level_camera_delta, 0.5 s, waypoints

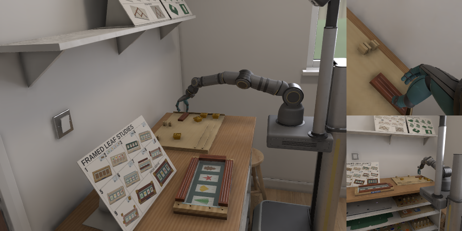R 17 639 1745, 0 100 0, -92 0 39, 42, tips 13 13 105, 18 67 106, 3 68 105. Base. Camera 702, -3 36 93, 100 7 0

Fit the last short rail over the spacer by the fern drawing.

R501517499500500500501t500499500i500499500m500499500 B500500500
